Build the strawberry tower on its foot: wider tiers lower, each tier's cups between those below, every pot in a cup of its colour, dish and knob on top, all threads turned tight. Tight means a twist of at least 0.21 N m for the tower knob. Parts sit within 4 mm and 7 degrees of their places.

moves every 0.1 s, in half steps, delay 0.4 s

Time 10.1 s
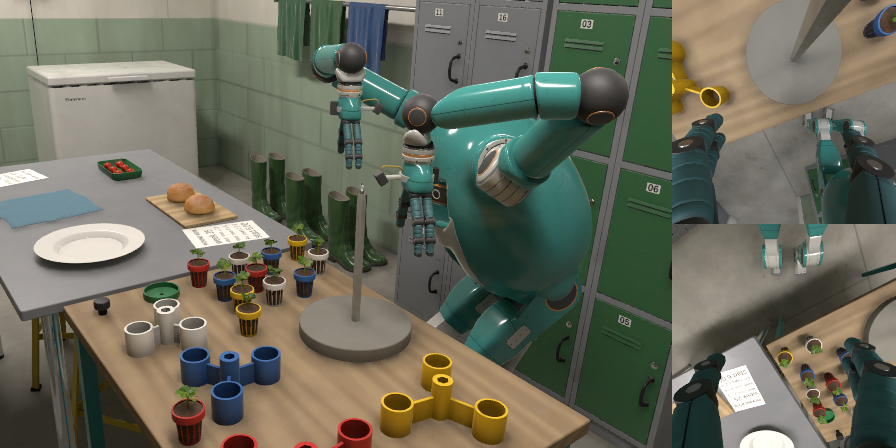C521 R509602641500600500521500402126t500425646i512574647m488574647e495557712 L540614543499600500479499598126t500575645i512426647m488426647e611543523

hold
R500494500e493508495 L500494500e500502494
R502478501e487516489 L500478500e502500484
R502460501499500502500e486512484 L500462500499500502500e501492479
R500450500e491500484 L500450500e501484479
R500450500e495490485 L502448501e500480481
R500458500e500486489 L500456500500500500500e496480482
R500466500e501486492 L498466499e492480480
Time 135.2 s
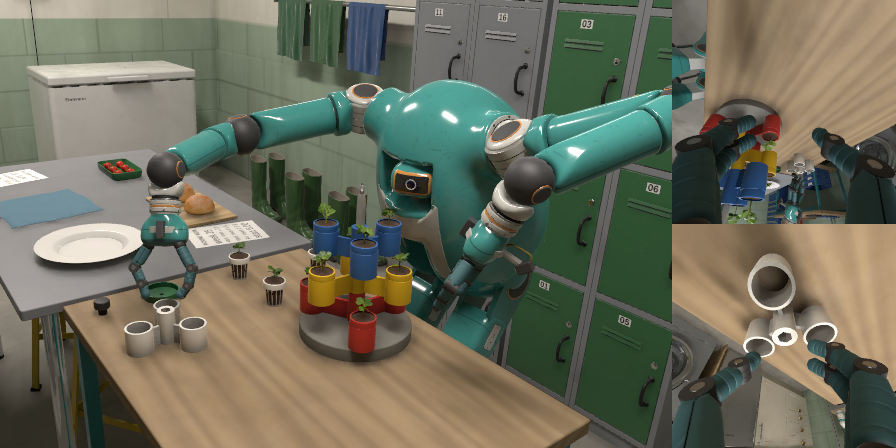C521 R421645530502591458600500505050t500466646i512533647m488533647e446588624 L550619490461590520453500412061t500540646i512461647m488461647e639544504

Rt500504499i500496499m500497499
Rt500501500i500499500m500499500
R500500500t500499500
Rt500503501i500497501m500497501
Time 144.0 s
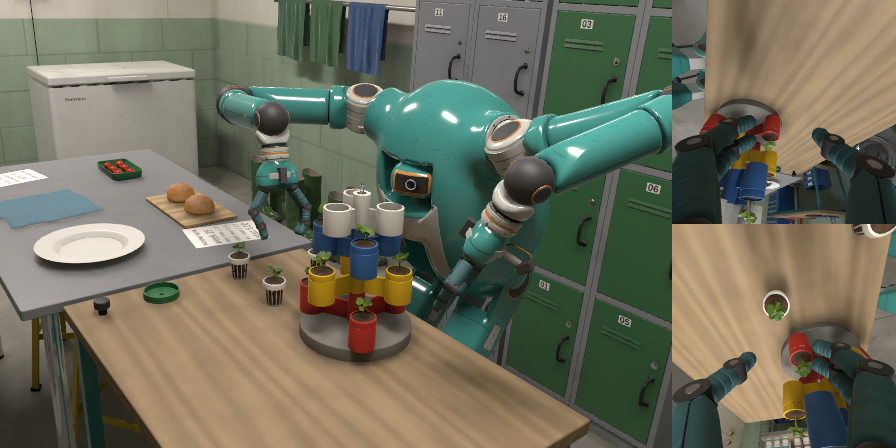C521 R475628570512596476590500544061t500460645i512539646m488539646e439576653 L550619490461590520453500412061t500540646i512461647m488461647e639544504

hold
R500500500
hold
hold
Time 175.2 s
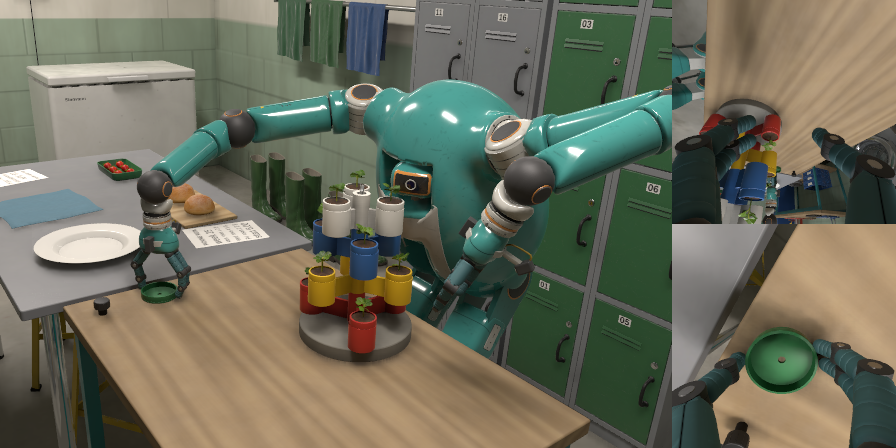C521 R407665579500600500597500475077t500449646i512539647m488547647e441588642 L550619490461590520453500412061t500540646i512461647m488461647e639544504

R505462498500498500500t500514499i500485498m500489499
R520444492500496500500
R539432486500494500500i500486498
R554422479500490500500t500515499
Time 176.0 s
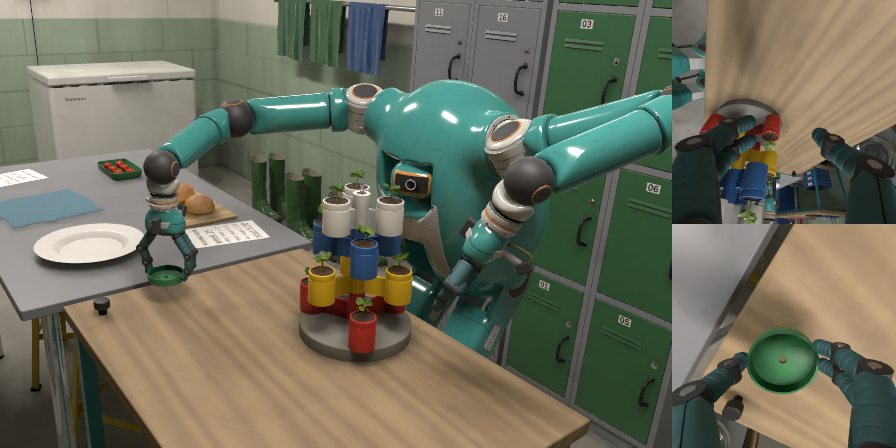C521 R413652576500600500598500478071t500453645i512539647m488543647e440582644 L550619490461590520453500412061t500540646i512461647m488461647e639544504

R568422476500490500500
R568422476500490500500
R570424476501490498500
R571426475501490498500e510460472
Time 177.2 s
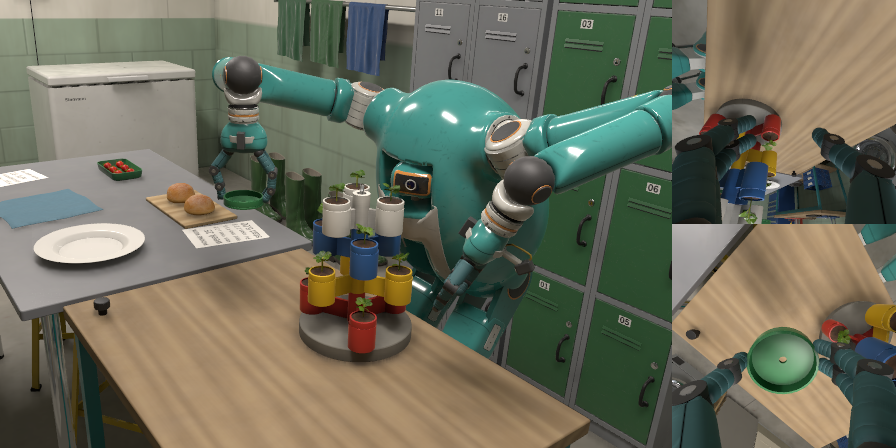C521 R459601561500600500600500501071t500453646i512539647m488543647e444556633 L550619490461590520453500412061t500540646i512461647m488461647e639544504

R584442473500492500500e547438459
R588446474500492500500e549452454
R591454473500490500500e551466448
R596468471500490500500e550476450
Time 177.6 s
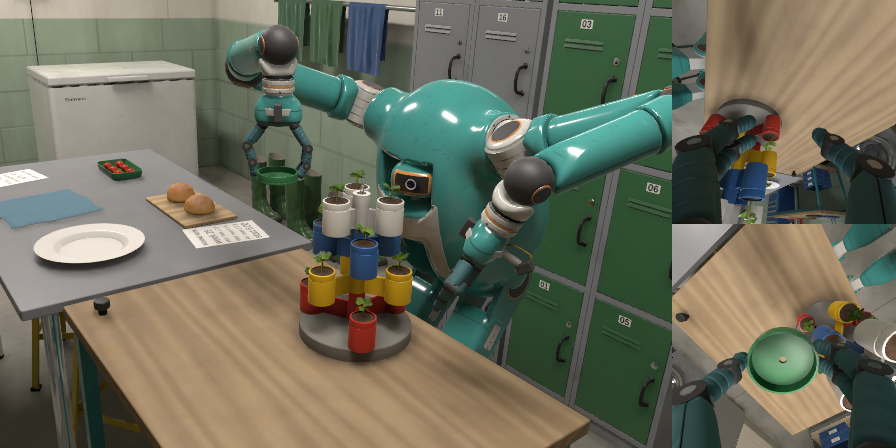C521 R476587555500600500600500508071t500453646i512539647m488543647e450548623 L550619490461590520453500412061t500540646i512461647m488461647e639544504

R596486471501490498500e550484450
R585512476501490498500
R568538482498492499500
R542546490498494499500
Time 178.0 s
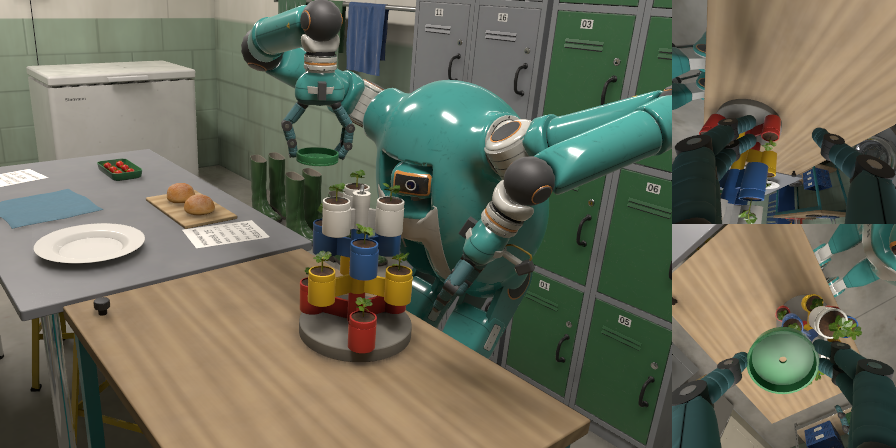C521 R496576549499600500599501515071t500453646i512539647m488543647e461537613 L550619490461590520453500412061t500540646i512461647m488461647e639545504

R521540495500496500500
R507524498
hold
R500502500
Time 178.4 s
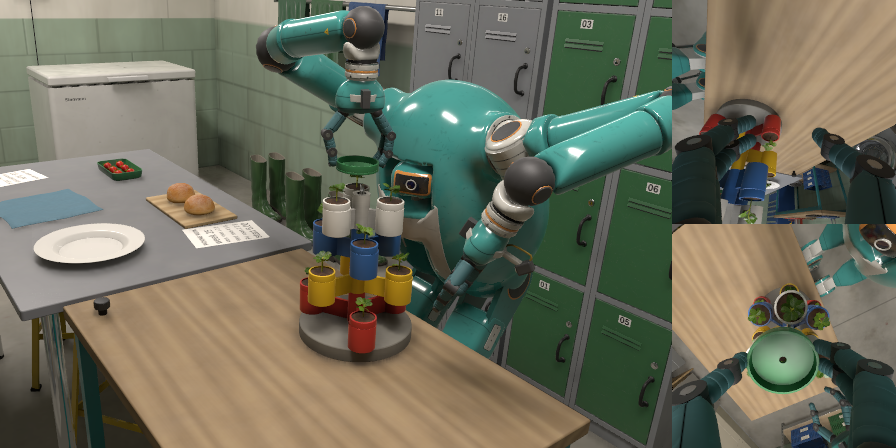C521 R513580544500600500598500522071t500453646i512539647m488543647e470536603 L550619490461590520453500412061t500540646i512461647m488461647e639544504

hold
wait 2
R497502503499500497500
R496506505497500497500
R499510504
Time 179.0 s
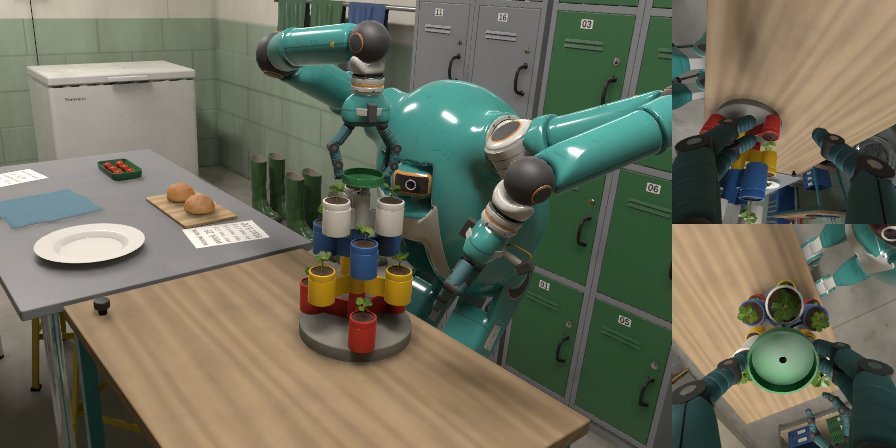C521 R515585544500600500597500523071t500453646i512539647m488543647e470539601 L550619490461590520453500412061t500540646i512461647m488461647e639544504

R502510501
R500506500
R500502500
hold
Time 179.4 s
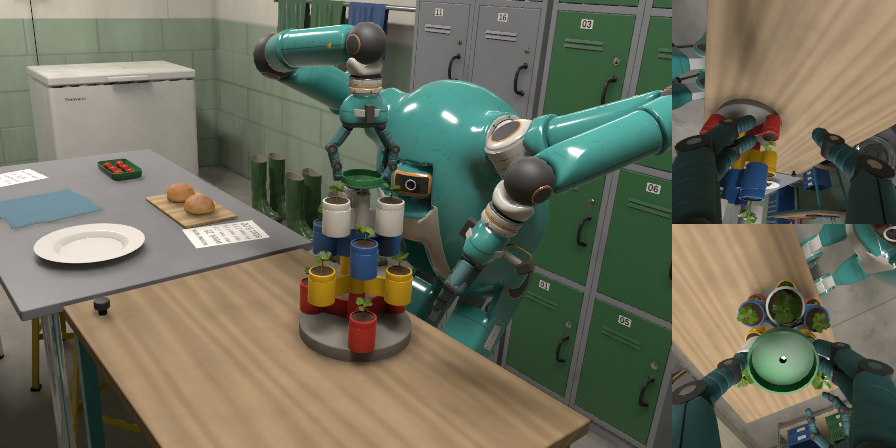C521 R514586544501600499597499523071t500453646i512539647m488543647e468540602 L550619490461590520453500412061t500540646i512461647m488461647e639544504

hold
R500500500
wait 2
R500508500
R500514500
R500516500
R502516501
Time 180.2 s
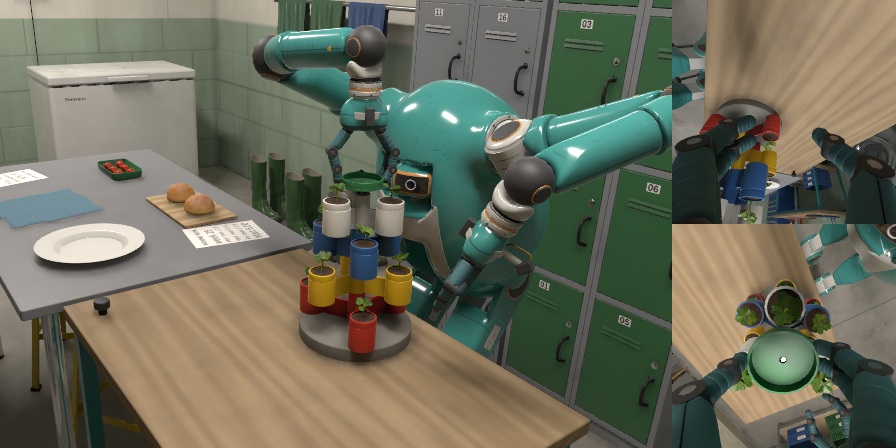C521 R514587544501600499597499523071t500453646i512539647m488543647e468540602 L550619490461590520453500412061t500540646i512461647m488461647e639544504

R502510501e499498502
R500504500
hold
hold
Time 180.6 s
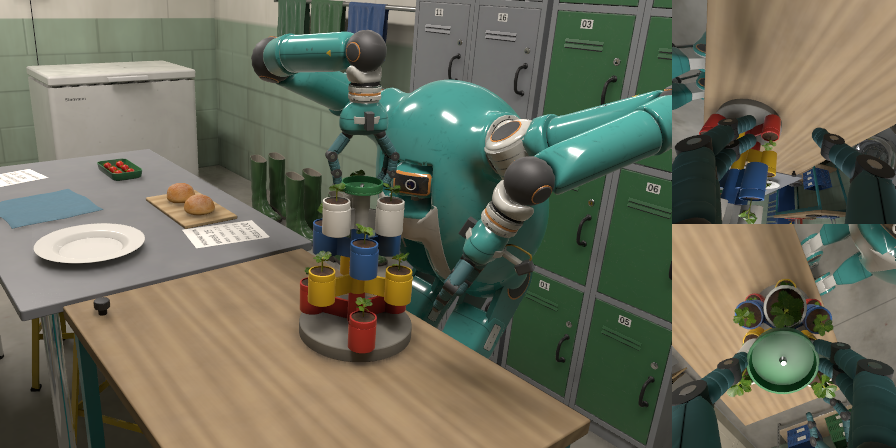C521 R514590544501600499597499523071t500453646i512539647m488543647e467542602 L550619490461590520453500412061t500540646i512461647m488461647e639544504

hold
Rt500507500i500493499m500495500
Rt500499500i500499500m500500501
Rt500499500i500502500m500502500
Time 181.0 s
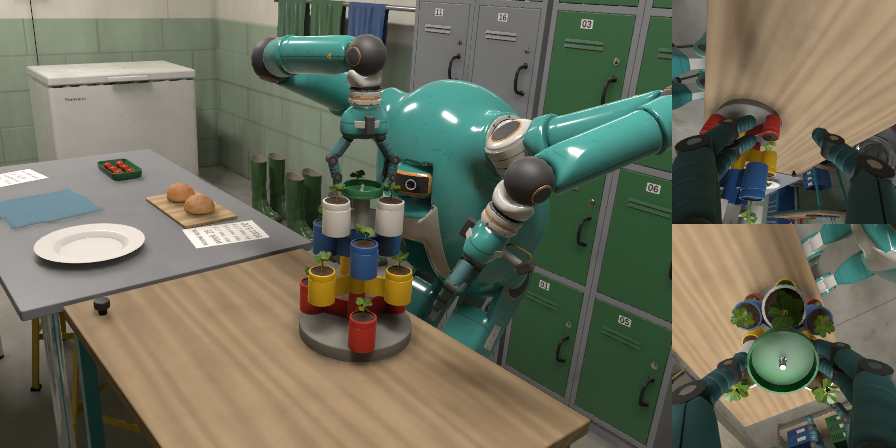C521 R514591545501600499597499523071t500453646i512539647m488543647e467541602 L550619490461590520453500412061t500540646i512461647m488461647e639544504

R500498500t500498500i500503500m500503500
R500484500t500497500i500504500m500504500
R497466501t500496500i500508500m500504500
R482450508t500498500
R464442517t500501500
R446440525
R433444531t500501500e474478548
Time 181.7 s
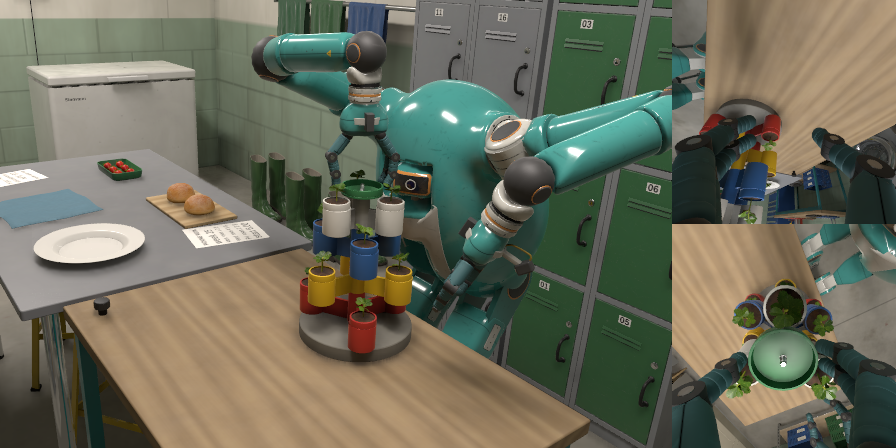C521 R514588544501600499597499523079t500449646i512543647m488547647e467541602 L550619490461590520453500412061t500540646i512461647m488461647e639544504

R423456536i500501500e473474558
R418470538e470478566
R422486538e468494559
R430500534e470504549
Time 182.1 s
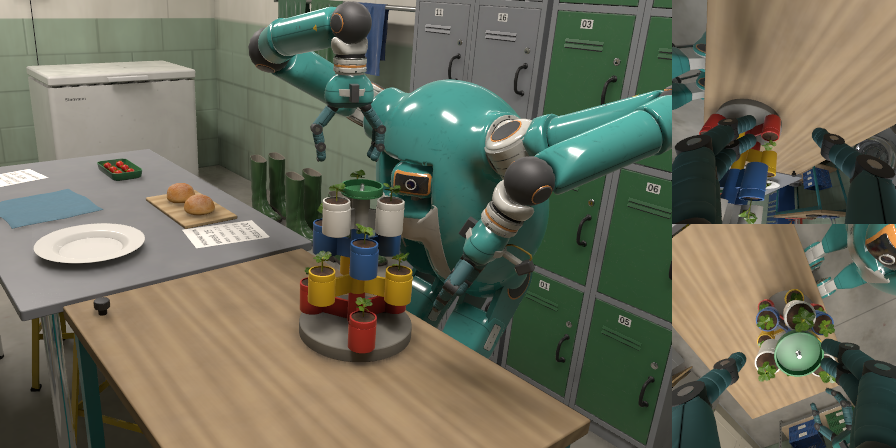C521 R505576549501600499597499523083t500449646i512549647m488549647e465537607 L550619490461590520453500412061t500540646i512461647m488461647e639544504

R444510525
R462508518
R480506510
hold
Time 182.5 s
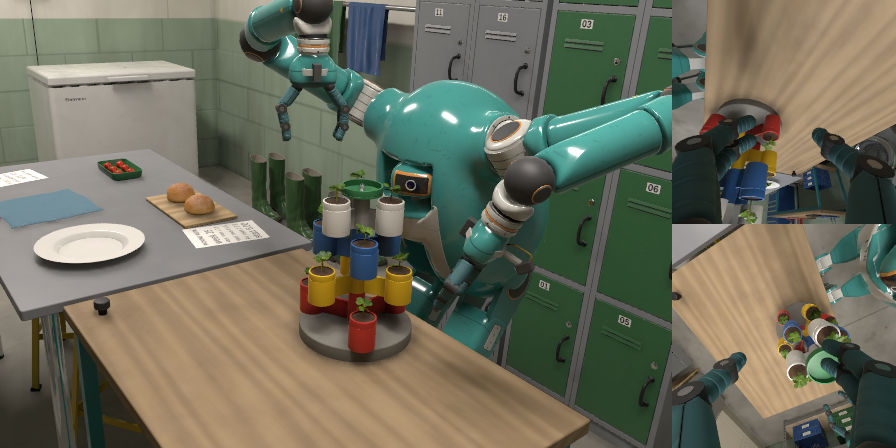C521 R488570557501600499597499523083t500449646i512549647m488549647e458533621 L550619490461590520453500412061t500540646i512461647m488461647e639544504

hold
hold
hold
B501500505
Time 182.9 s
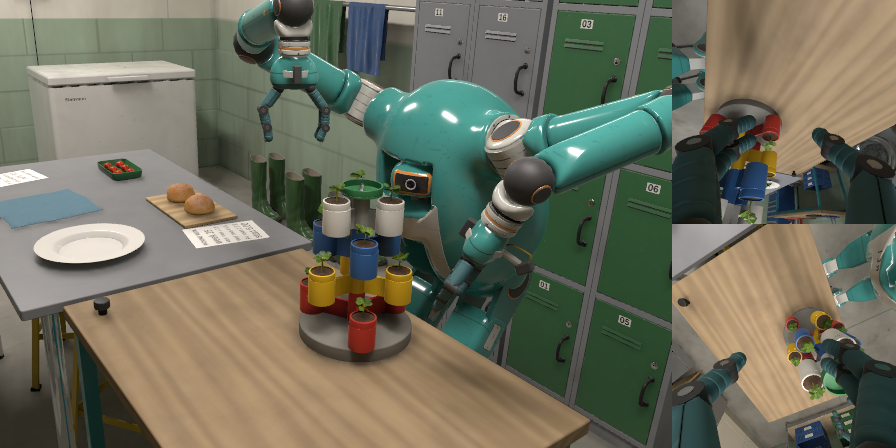C521 R481572560501600499597499523083t500449646i512549647m488549647e454535627 L550619490461590520453500412061t500540646i512461647m488461647e639544504

B506500518
B512499536
B517499551
B519499558
B519499556
B515499547
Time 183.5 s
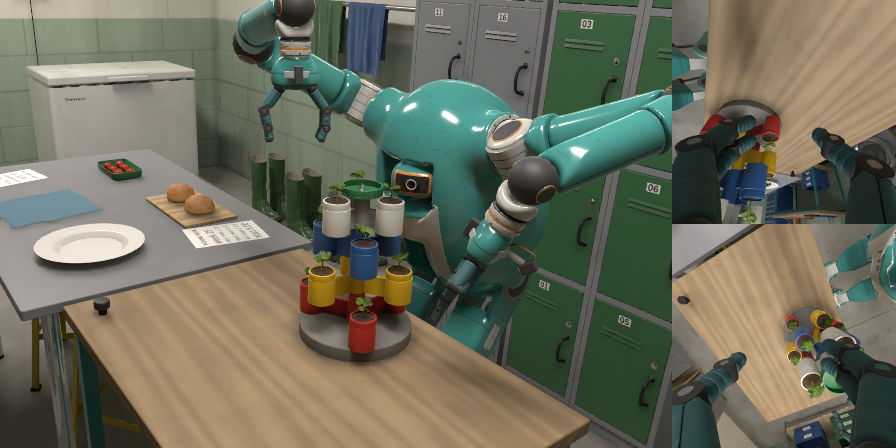C521 R482572558501600499597499525083t500449646i512549647m488549647e453535623 L552619489460590519455500411061t500540646i512461647m488461647e641544505

B510500532
B504500514
hold
hold
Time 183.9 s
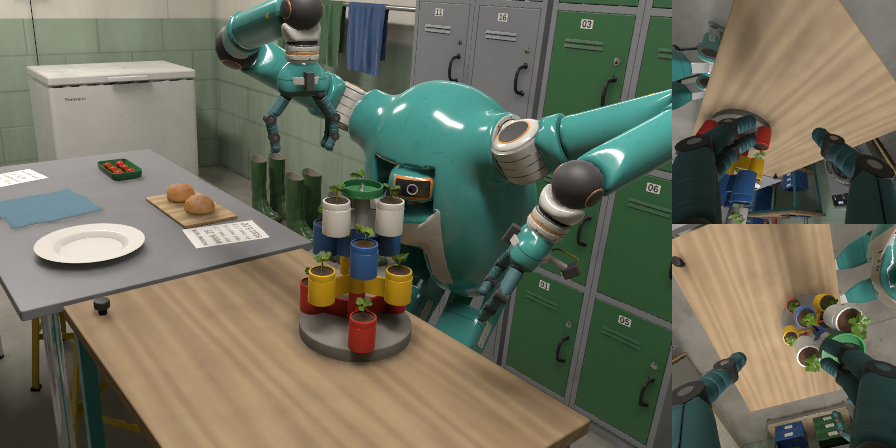C521 R488572537501600500591499542083t500449646i512549647m488549647e448535594 L569619482457590512472500404061t500540646i512461647m488461647e655544516

hold
hold
hold
hold
